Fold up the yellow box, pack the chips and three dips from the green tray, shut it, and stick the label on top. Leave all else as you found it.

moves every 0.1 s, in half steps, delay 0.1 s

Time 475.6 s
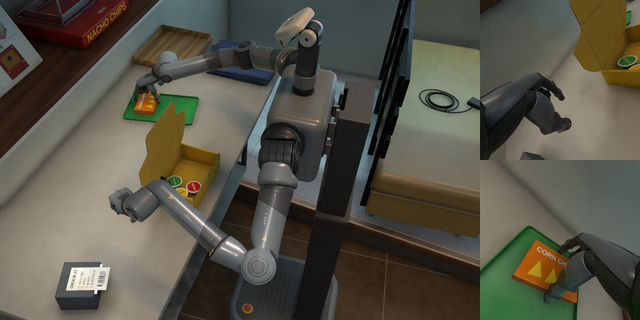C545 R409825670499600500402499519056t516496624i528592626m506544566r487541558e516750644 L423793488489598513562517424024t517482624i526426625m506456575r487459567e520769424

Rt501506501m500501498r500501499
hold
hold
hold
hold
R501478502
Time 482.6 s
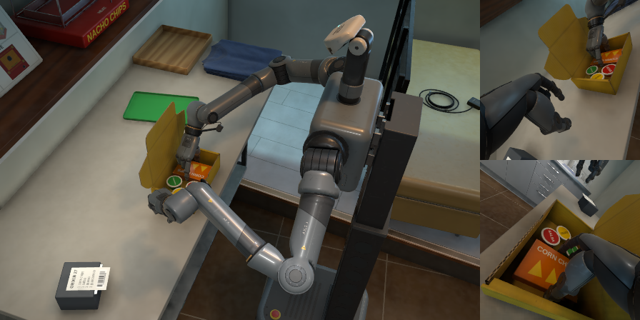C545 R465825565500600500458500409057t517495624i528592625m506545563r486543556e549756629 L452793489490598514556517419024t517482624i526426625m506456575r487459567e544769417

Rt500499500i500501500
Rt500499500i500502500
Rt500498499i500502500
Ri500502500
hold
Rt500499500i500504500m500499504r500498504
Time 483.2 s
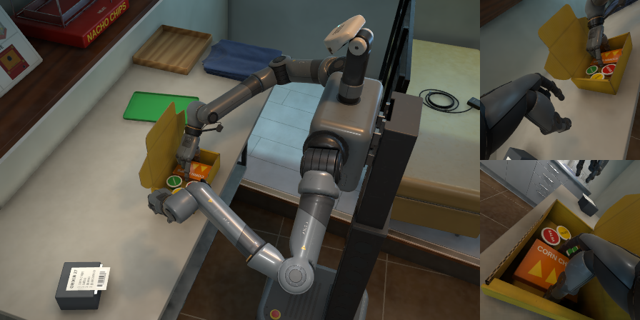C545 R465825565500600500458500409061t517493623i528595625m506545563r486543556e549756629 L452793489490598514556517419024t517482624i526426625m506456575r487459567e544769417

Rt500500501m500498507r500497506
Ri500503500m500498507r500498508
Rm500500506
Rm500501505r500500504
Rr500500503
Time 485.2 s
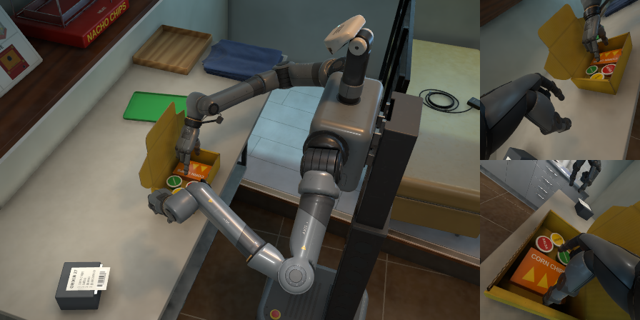C545 R465815565500600500458500409063t517492623i528600625m506544574r487540567e552763627 L452793489490598514556517419024t517482624i526426625m506456575r487459567e544769417

Re514564448
Re511560442
R502500499e509546448
Re504524470
hold
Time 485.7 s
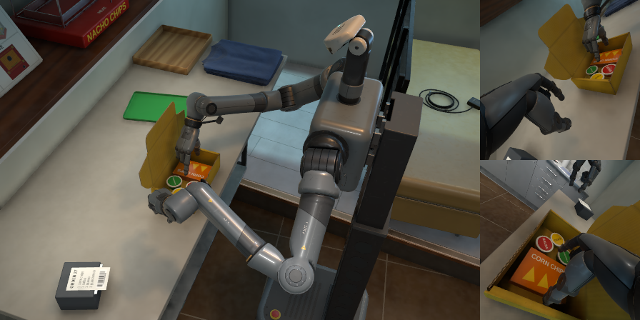C545 R465815565499600500457499409063t517492623i528600625m506544574r487540567e556778614 L452793489490598514556517419024t517482624i526426625m506456575r487459567e544769417

hold
R501494502i500501500 L499500503504500500500
R511460504499506498500t500508500i500495499 L493506519522502499500
R521428504499516498500t500513501i499489500 L486512533539502498500
R529438496500530500500t500512500 L481514541548502498500
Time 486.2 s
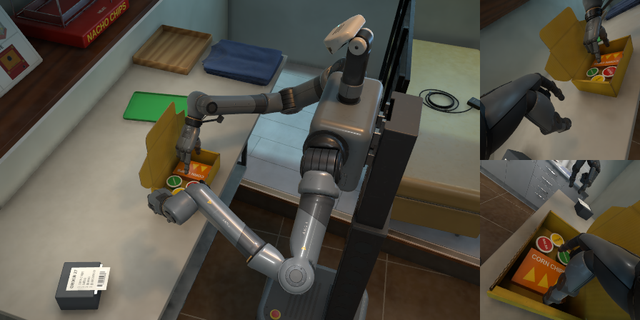C545 R465812566500600500456500410061t517494623i528599626m506544574r487540567e557779614 L451793491491597521556522420024t517482624i526426625m506456575r487459567e545771418

R533470485500542500500t500511500i499490500 L476514544548504498500
R534492478500550500500t500511500i499490500 L458512539539504498500
R531500477501554497500t500512500i499490500 L439510530523506498500
R531504477499556498500i499490500 L419506524511508500500
R531504475500556500500t500502500i500496500 L406502521504510498500
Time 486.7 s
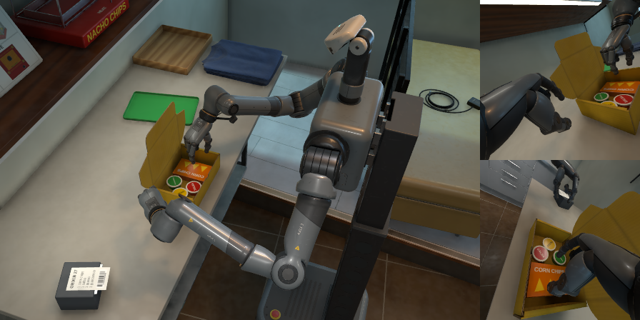C545 R474803562500600500425500434033t517513624i527581625m506544574r487540567e567785614 L442796502495584554554548431024t517482624i526426625m506456575r487459567e539781430

R531504477500556500500t501515498i499484497m500500498r500500498 L412500524499508498500
R533502476500556500500t500499500i500497500m500500501r500500501 L430498529497506499500
R534502478502556499500t500504499i499493499m500499500r500500499 L471500544498504501500
R533504476502554499500t499495500i500505501m500500501r500500501 L509498553
R528512479500546500500 L517498538
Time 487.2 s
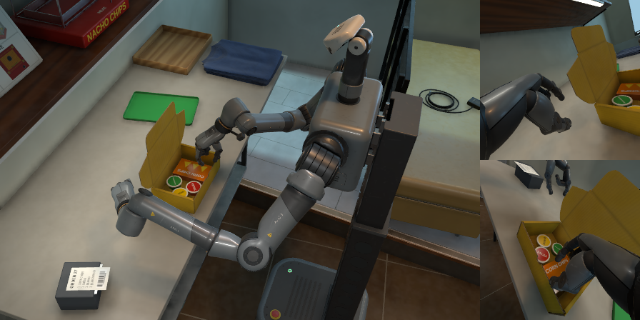C545 R482804556500600500402500480020t517521623i526570625m506544575r487540567e575793605 L423796510500583555549548427024t517482624i526426625m506456575r487459567e518777441

R521524484500536500500 L508498512
R512548492502522499500i500502500
R505564498
R501558502
R501544502
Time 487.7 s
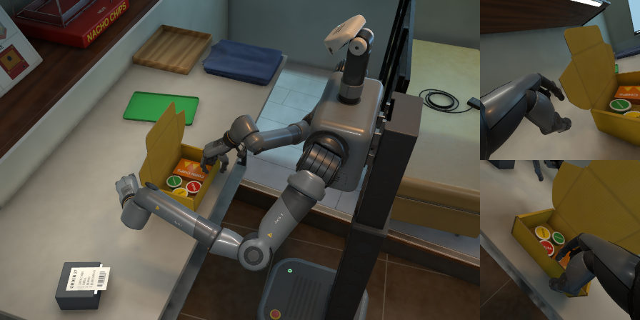C545 R487811553500600500400500508024t517519623i526574625m506544575r487540567e581797598 L425796515499584555549548427024t517482624i526426625m506456575r487459567e519778442

R500532500
R502524499
R504524498m500500502
hold
hold
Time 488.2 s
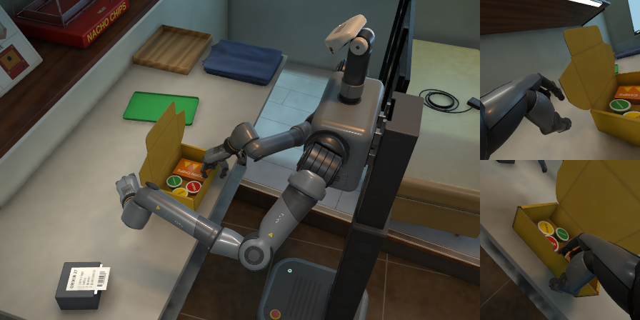C545 R487819553498600500400498508024t517519623i526574625m506544571r487540567e584797598 L425795515499584555549548427024t517482624i526426625m506456575r487459567e519778442

hold
Rm500501505
hold
Rm500501506 L496500500
Rm500501507
L496502500
Rm500501508
hold
Rm500501508 L509502496500502500500
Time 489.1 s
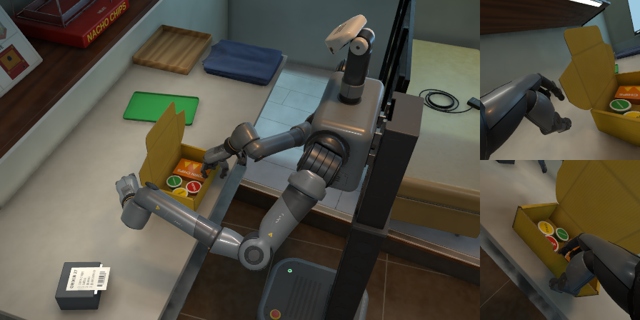C545 R487819553498600500400498508024t517519623i526574625m506544572r487540567e584797598 L425795515499584555549548427024t517482624i526426625m506456575r487459567e519778442

Rm500501509 L532502488500506500500
L550502484
L557500485500496500500
L557502494502488499500
L557502505503482501500
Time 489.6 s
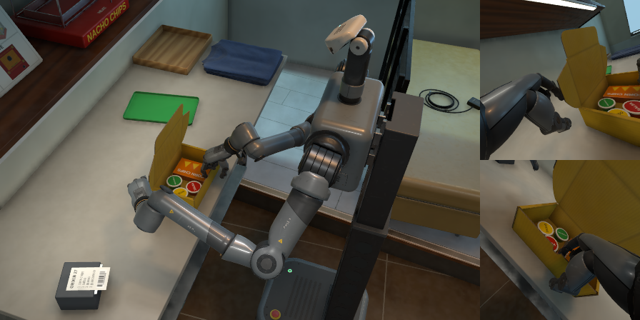C545 R487818553498600500400498508023t517519623i526574625m506543574r487540567e584797598 L437795512498584555549549427025t517482624i526425625m506456575r487459567e527780437

R500524500 L555504519503476501500
L551504534503472503500
L539504548505470502500
L530506557506468504500
Rm500502507 L517504562506466504500
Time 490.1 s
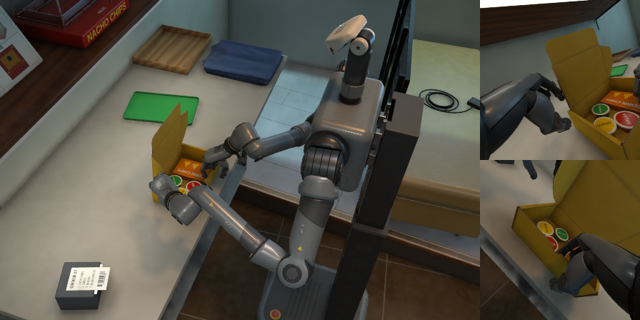C545 R487818553498600501400498508023t517519623i526574625m506543575r487540567e584797598 L449796519483582555564552443024t517482624i526427625m506456575r487459567e546786434

L503504565504466505500
Rm500502506 L489506564504466505500
L475508562503470503500i500498500e521536614
L465506558502476504500e496520583
Rm500502505 L456506553502480504500i500497501e477510561
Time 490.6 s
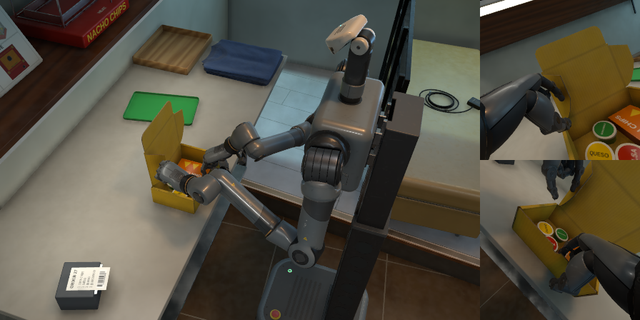C545 R487818553498600500400498508024t517519623i526574625m506543575r487540567e584797598 L448796534464578551575557467023t517482624i526428624m506456575r487459567e558800459

L474506529501486502500e483502521
L513504494500496500500i501496501e510496474
L544498467498504501500
L556494459496508500500
Rm500501505 L556486459490510498500i500498500
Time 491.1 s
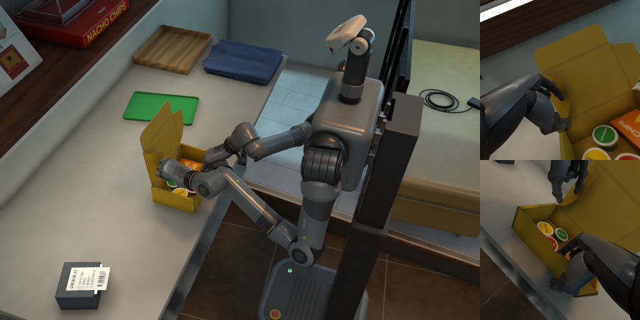C545 R487818553498600501400498508024t517519623i526574625m506544575r487540567e584797598 L450796534459578548576558471025t517482624i526425625m506456575r487459567e559800460

L556478459484512498500
L545480469484510498500
L522490486490506498500i500502500
hold
hold
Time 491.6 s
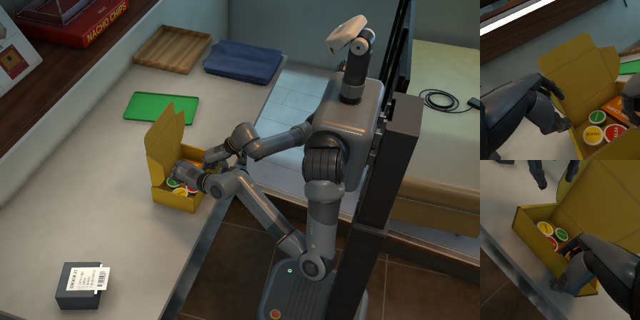C545 R487818553498600501400498508024t517519623i526574625m506544575r487540567e584797598 L462792526463583543574554460025t517482624i526424625m506456575r487459567e565795446

hold
Rm500501505
R502520499
R501502497m500500505
R501478497498500496500 L496502500
R498444505497500499500
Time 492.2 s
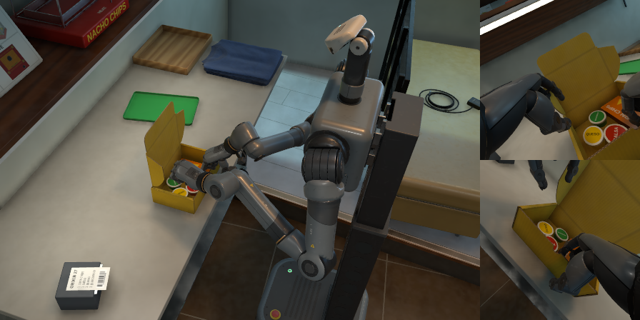C545 R487818553499600500400499508024t517519623i526574625m506544576r487540567e583797598 L461792527464583543574553460024t517482624i526426625m506456575r487459567e564795446

R497422519495496504500m500500498
R498436549491490513500m500500496
R498462582484484523500 L506502504497500499500
R498478602482480528500 L523512518485502487500
R496484607481478531500 L543520531471504474500
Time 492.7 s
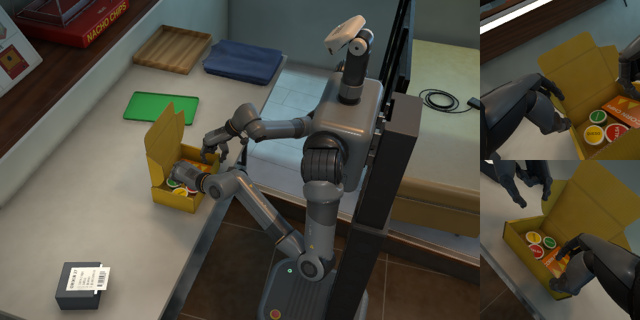C545 R486804562490599493400491502024t517519623i526574625m506544576r487540567e587796604 L461792526464583542575553460024t517482624i526426625m506456575r487459567e564795446

R496486607481478531500 L551526536462504469500
R495486605481480531500 L553528535462504469500
R492486604480480529500 L552528533464506468500
R489486602480480529500 L547532531464506470500
R472488594484482523500 L538540525472504477500
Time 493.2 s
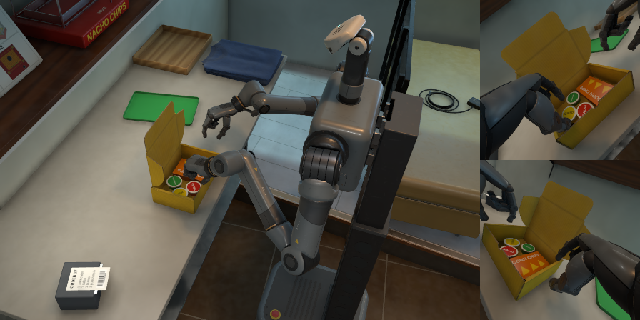C545 R484800587469592474407466488024t516519623i526574625m506544575r487540567e607788622 L474799533486597518582522447024t517482624i526426625m506456575r487459567e551797451

R451492581489486514500 L524550515483502486500
R429494567494488507500 L511560506
R416496553498490501500 L502562499
R418498537499492498500 L498550496
R426498520499492498500 L499534498
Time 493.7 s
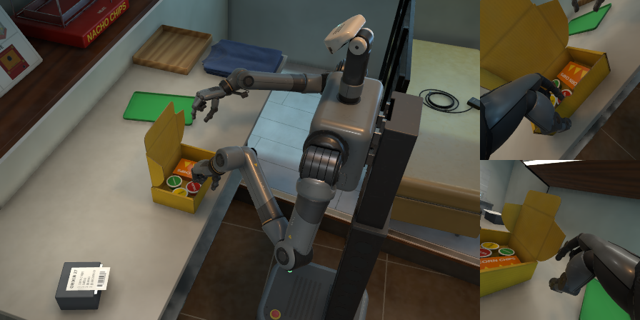C545 R469798610462583460415451478024t516519623i526574625m506544575r487540567e596775636 L481813537500600500582500443024t517482624i526426625m506456575r487459567e549797454

R449500484 L500524500500500500500
R470500454 L502520499
R490500458 L504514498
Lm500500502
R498502496 Lm500500503
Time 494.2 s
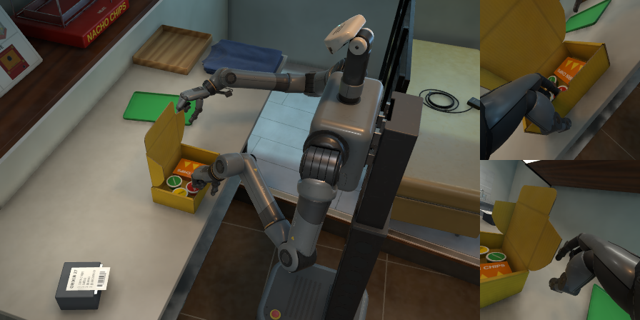C545 R457797606464584458416452475024t516519623i526574625m506544575r487540567e582775634 L481818537499600500582501443024t517482624i526426625m506456573r487459567e551797453

hold
hold
R500500500 L502514499m500500504
L502516499
L502518499m500500505
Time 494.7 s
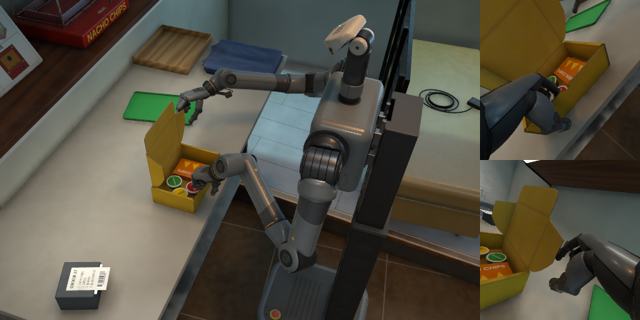C545 R457797606464584458416452475024t516519623i526574625m506544575r487540567e582775634 L481818537499600500582501443024t517482624i526426625m506456573r487459567e551797453

hold
L502520499
Lm500499505
Lm500499506
hold
R500502500500498500500
R521502493500494500500
R541502484500494500500 Lm500498506
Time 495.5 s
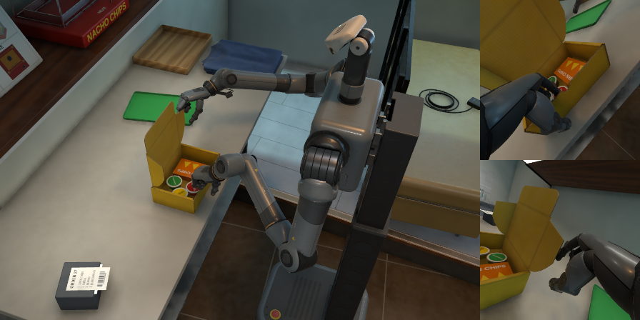C545 R458797606464584458416452475024t516519623i526574625m506544575r487540567e583775634 L481818537498600501582502443024t517482624i526426625m506457573r487459567e551797453

R551502477500500500500
R552504470500508500500 Lm500498507
R545504460498516501500
R536504449499520503500
R523504439497524503500
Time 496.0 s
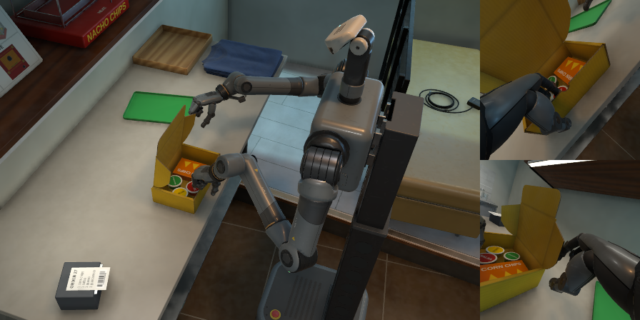C545 R470798599462583460415451479024t516519623i526574625m506544575r487540567e596778634 L481818537498600501582502443024t517482624i526426625m506457574r487459567e551797453

R510504434498530505500
R494504434499534507500
R480504437499534507500 L502520499
R466504443499534507500 Lm500498506
R456506452500534504500e469534369
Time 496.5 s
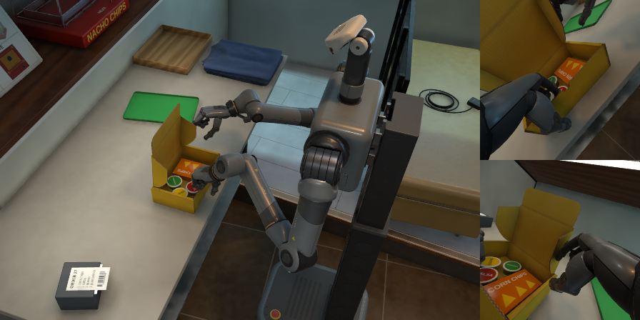C545 R472798584448580471416446503023t516519623i526573625m506544575r487540567e602797606 L481818537498600501582502443024t517482624i526426625m506456575r487459567e551797453

R448506462500532504500i500502500e460516406
R440506470500528504500e453504436
R434506481502522504500e446498459 Lm500499505
R440504490502518504500i500502501e451496483
R486502493e491498519
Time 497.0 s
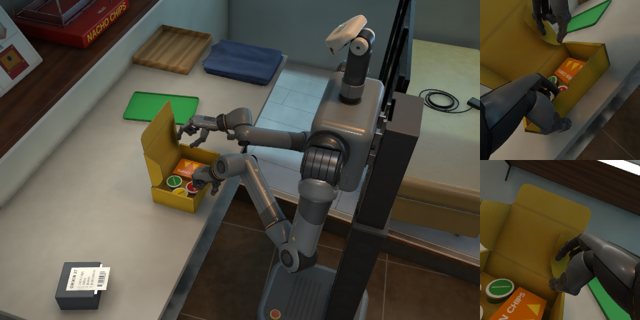C545 R461798576439578485421443524023t516519623i526573625m506544575r487540567e592801583 L481818537498600501582502443024t517482624i526426625m506456575r487459567e551797453

R537502494500498500500i500503501e535500554 Lm500499504
R566498496503492497500e556498567
R573492496506492493500e557494558
R573484491508490490500
R570480490512488488500
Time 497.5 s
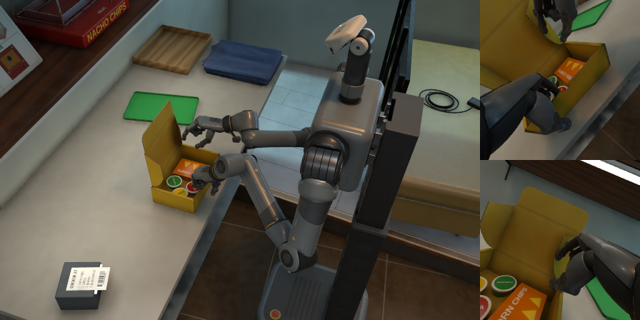C545 R468797575439578489422443525024t516519623i526575626m506544575r487540567e599800594 L481818537498600501582502443024t517482624i526426625m506456575r487459567e551797453

R544486495509490491500i500499499 Lm500500504
R514496498
hold
hold
hold
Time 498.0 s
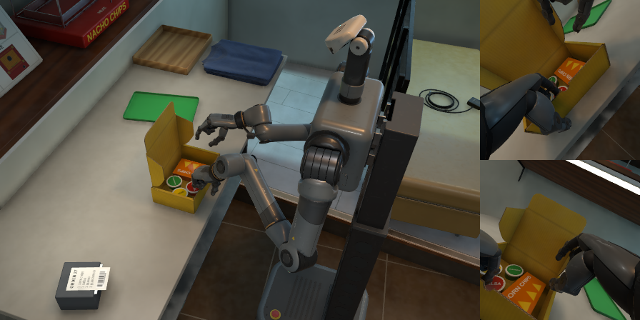C545 R478794573444582490418446517024t516519623i526574625m506544575r487540567e605798600 L481818537498600501582502443024t517482624i526426625m506457574r487459567e551797453

hold
R497500503
R495500504
hold
hold
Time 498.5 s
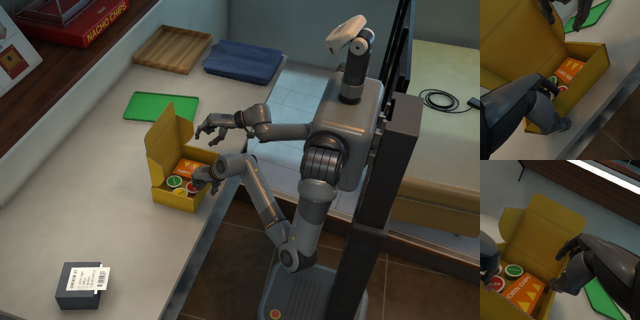C545 R478794574444582490418446516024t516519623i526574625m506544575r487540567e605798600 L481818537498600501582502443024t517482624i526426625m506457574r487459567e551797453

Lm500499505
hold
R491480491503490503500t500493500i500506500
R484442474506468508500t501492500i501508500
R477414464508452514500
R474406461511448515500t500497500
R473404460510448517500
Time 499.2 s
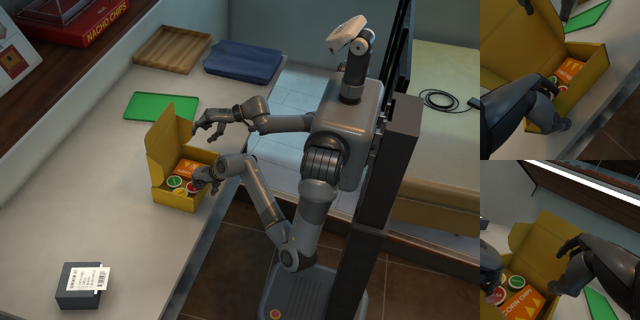C545 R475783569442580482419441498034t517512623i527581625m506544575r487540567e598794612 L481818537498600501582502443024t517482624i526426625m506457575r487459567e551797453

R473404460508450518500
R465408467504456523500
R453416478493468529500
R440424488482480537500
R431430494473488543500
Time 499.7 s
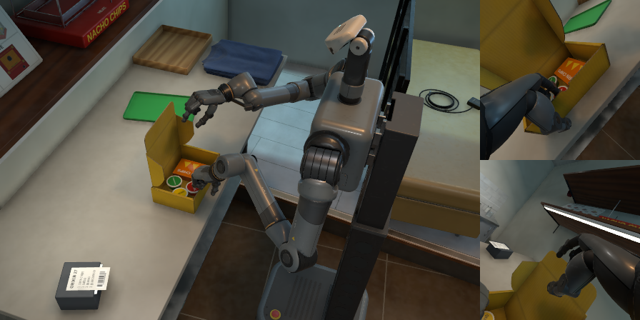C545 R467758559438569462441427465036t517511623i527582625m506544575r487540567e579777632 L481818537498600501582502443024t517482624i526426625m506457575r487459567e551797453

R426442501471492544500
R424454506472496541500
R422474516476498535500
R422496527483500525500
R436514529488500517500
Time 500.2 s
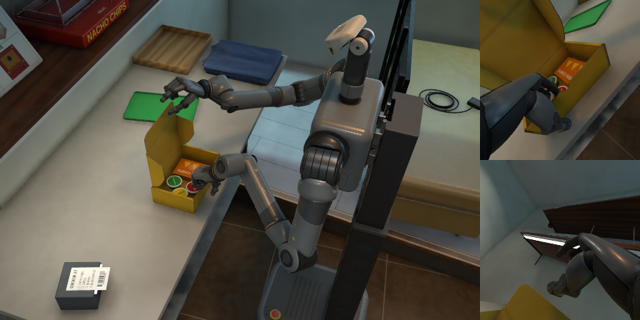C545 R448743558423532445474405482036t517511623i527582625m506544575r487540567e567778624 L481818537498600501582502443024t517482624i526426625m506457575r487459567e551797453

R463526519493500510500
R485530507
R501526497
R509522496
R513522494
